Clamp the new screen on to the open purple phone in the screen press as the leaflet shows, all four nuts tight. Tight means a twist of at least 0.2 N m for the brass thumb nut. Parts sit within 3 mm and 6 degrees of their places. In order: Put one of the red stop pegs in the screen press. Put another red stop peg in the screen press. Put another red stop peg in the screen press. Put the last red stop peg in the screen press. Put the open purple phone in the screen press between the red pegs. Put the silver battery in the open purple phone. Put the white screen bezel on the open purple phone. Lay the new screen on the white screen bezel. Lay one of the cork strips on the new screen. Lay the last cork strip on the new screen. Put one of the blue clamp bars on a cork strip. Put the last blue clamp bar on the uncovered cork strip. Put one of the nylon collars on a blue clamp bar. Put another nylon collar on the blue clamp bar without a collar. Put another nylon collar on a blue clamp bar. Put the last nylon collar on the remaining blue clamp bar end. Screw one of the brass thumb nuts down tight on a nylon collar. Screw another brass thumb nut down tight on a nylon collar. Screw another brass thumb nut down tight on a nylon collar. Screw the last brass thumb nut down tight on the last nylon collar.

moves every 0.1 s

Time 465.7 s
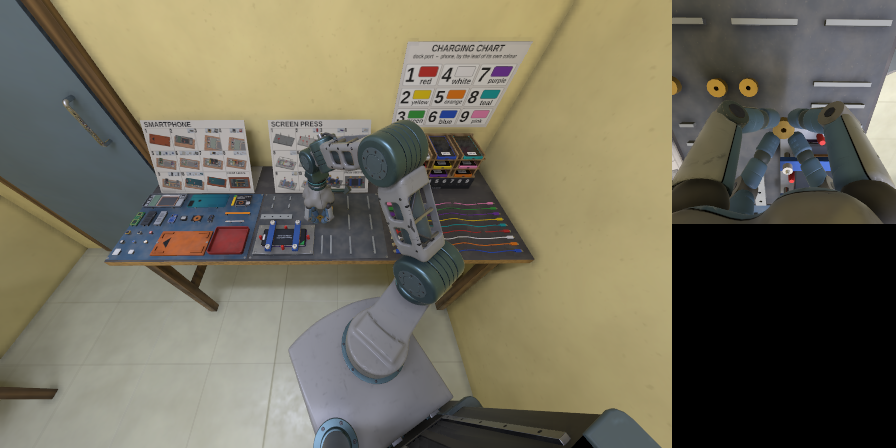C551 R484661387500600500437500423021t500480657i519500657m500520657r479500657e526561339 E473552

R470487497500453500500i486500493m500487493r513500493
R469495498500451500500t500509496i485500493m500485493r515500493
R469498498500452500500r515500493e482509505
R470500497500454500500
R474501497500459500500
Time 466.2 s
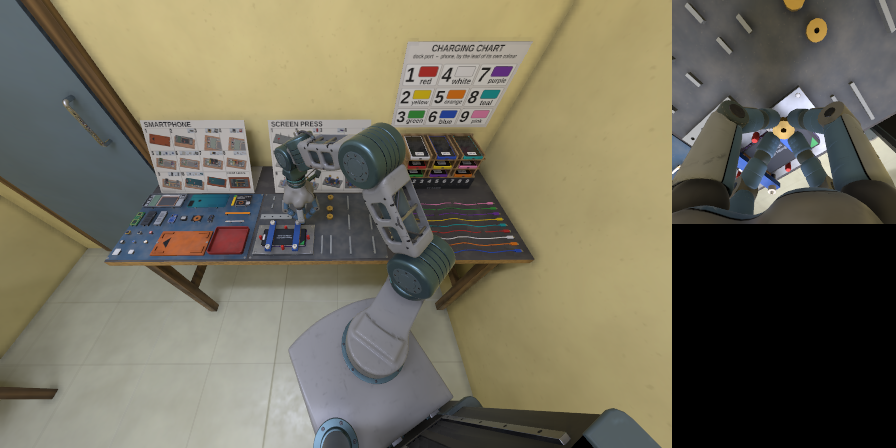C552 R468659385500600500518500402020t500480657i519500657m500520657r480500657e517563341 E473552

R481504498500470500500
R489505500500482500500
R496503500
R499501500500498501500t500508496i486500493m500486493r514500493
Rt500506497i489500495m500490495r510500495
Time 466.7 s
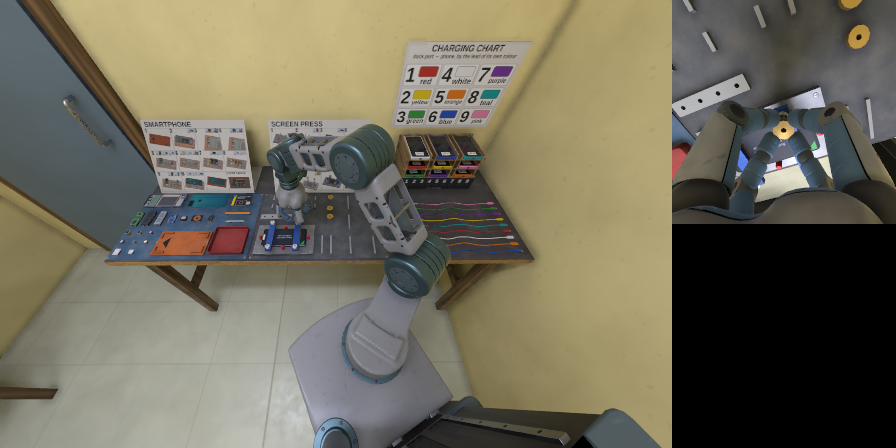C552 R464660385500600500541500409020t500480657i519500657m500520657r480500657e513565342 E473552

Rt500506498
hold
R500501500
R500502501
R500502501
